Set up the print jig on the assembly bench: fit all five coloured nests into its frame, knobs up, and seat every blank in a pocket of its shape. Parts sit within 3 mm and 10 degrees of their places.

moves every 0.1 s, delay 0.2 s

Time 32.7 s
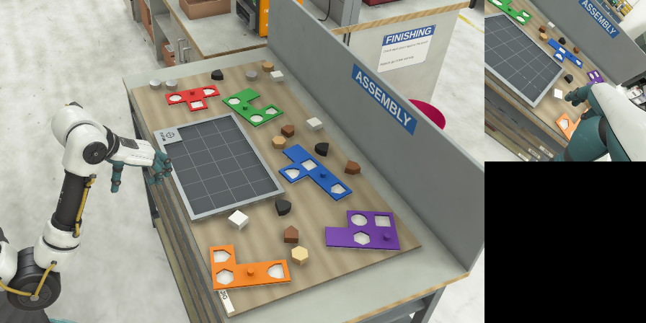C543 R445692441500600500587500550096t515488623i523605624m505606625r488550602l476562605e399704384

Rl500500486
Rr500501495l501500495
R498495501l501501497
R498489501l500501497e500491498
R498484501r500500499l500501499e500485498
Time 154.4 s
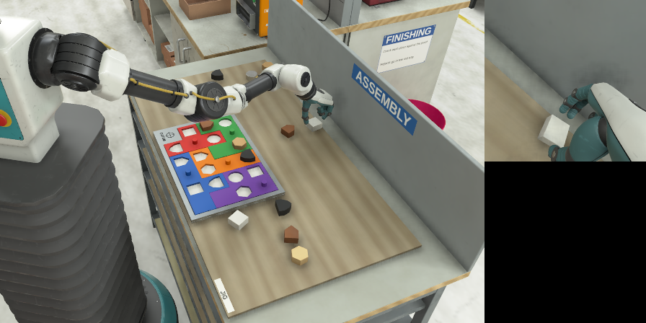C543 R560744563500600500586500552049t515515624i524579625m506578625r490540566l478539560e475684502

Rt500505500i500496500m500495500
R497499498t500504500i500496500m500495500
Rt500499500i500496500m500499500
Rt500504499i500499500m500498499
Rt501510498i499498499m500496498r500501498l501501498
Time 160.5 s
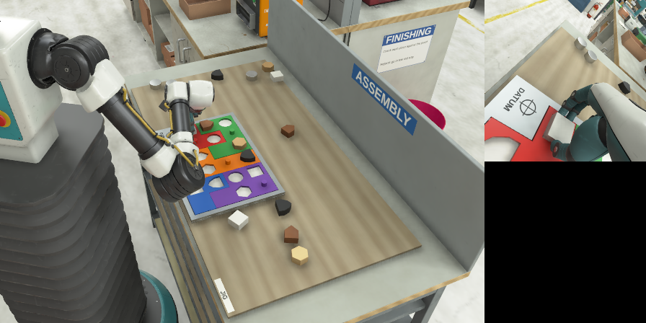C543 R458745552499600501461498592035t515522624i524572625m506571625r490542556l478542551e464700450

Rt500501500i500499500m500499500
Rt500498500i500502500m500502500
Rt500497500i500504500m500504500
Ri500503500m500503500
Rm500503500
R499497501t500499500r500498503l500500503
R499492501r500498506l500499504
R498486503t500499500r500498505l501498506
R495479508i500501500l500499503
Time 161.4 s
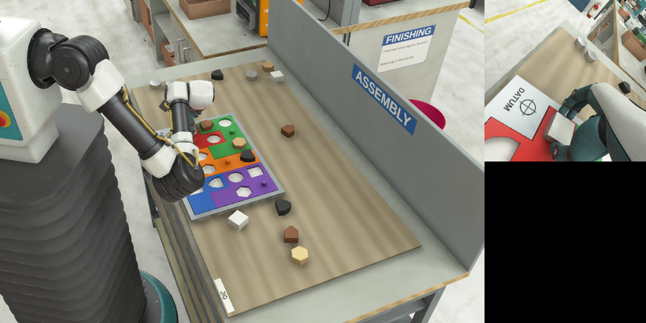C543 R458745552499600501461499592043t515518624i524575625m506576625r490541558l478542553e464700450

R490478518t500496500i500504500m500503500r500500502
R483484532r500500502l500500502
R476491545m500503500r500500502
R471496554r500500502
R468498559499500499500r500500502
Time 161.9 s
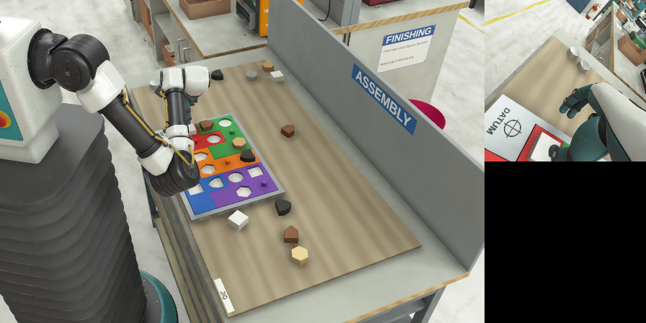C543 R454737560499600502461498592049t515515624i524579625m506579625r490540563l478540558e460705459

R466499562r500500502l501499501
R465498563
R465498564
R465499562
R466501561
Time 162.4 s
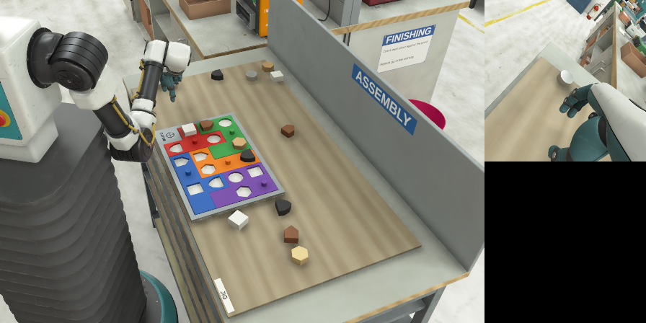C543 R438736590499600500461500592051t515514624i524579625m506580625r490540566l479539559e427714496

R469504557500501499500
R475509547
R482513533
R491513517
R497509507
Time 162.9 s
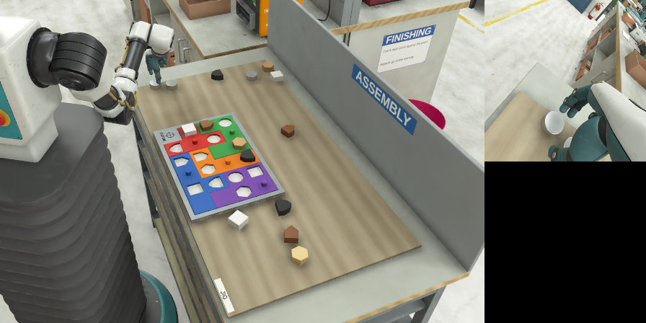C543 R423739618500600499461501592051t515514624i524579625m506580625r490540566l479539559e412702521

R500504501
hold
hold
hold
hold
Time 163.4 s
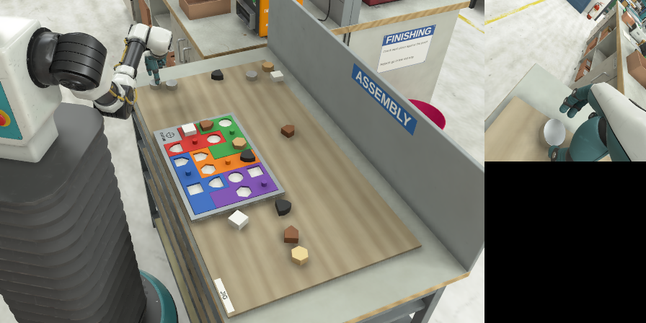C543 R422743621500600500461500592051t515514624i524579625m506580625r490540566l479539559e412699524

hold
R499498498
R499498497
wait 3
R499500500
R499503500
R499508499
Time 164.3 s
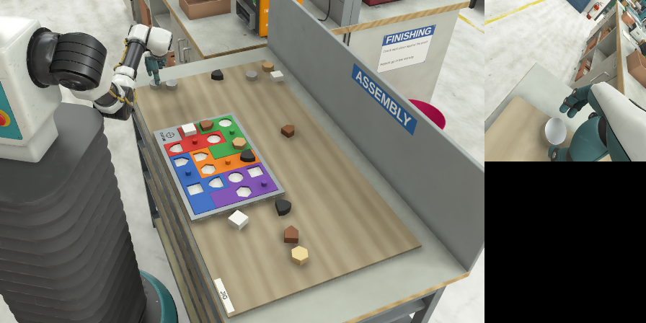C543 R422743621500600500461500592051t515514624i524579625m506580625r490540566l479539559e412700524

R499511499t500505500i500495500m500495500
R499510499
R499506499t500505500i500495500m500495500
R499502499t500504500i500496500m500495500
Rt500504500i500496500m500495500
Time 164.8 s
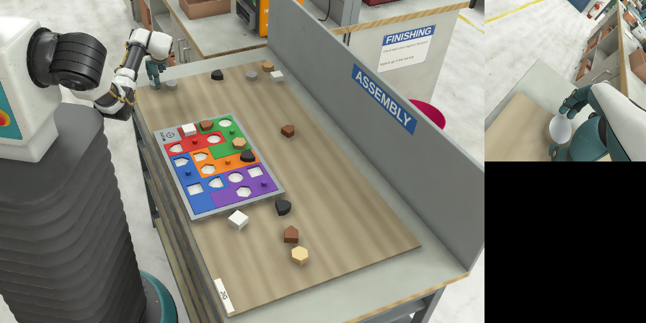C543 R422747621500600500461500592044t515517624i524576625m506576625r490540566l479539559e412700523

Rt500499500i500496500m500495500
Rt500502500i499500500m500499499
Rt501508499i499498500m500497499r500501498l500500499
Rt501515497i499497499m500496498r500500497l500500497
Ri500495499m500494498r500500497l501500497
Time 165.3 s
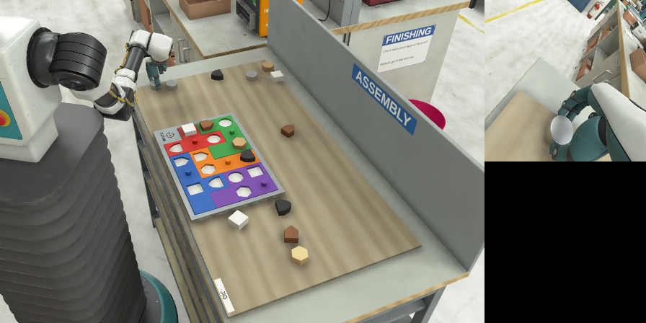C543 R422748621500600500462500592038t515518624i524571625m506572626r490540566l479539559e412700523

Rt501514498i500493499m500492498r500500497
Rt501512498r500500497l501501498
Rr500500497l500500498
Rt501513497r500500497l500500498
R499496499r500501497l500500498
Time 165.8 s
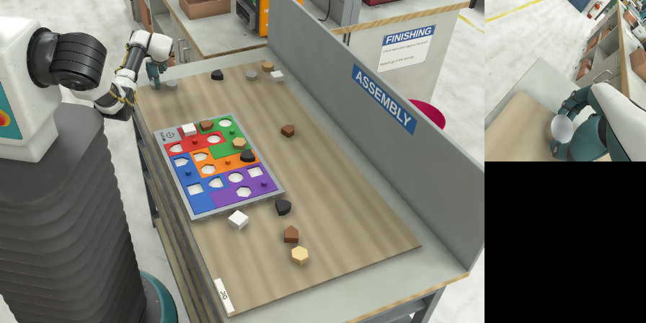C543 R422748621500600500462500592036t515521624i524572625m506572625r490540562l479539556e412700523

R499492499
R499484499r500501498l500501498
R500476499
R504471493500503500500
R510472484500507500500r499501499l500501499
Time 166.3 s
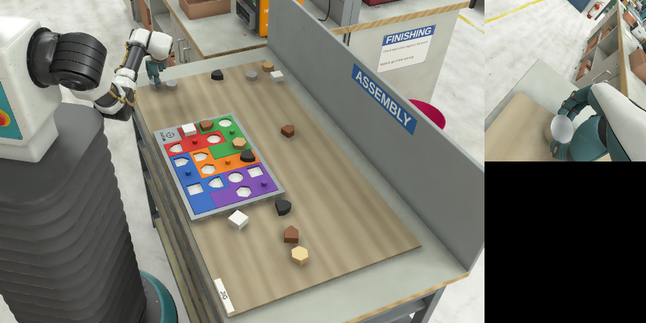C543 R422746621500600500461500592036t515521624i524571625m507572625r490541558l479540553e412700523

R519480471500512500500
R528489459500517500500
R534495451499521500500r500502499
R538498446499523500500
R539499445500524500500
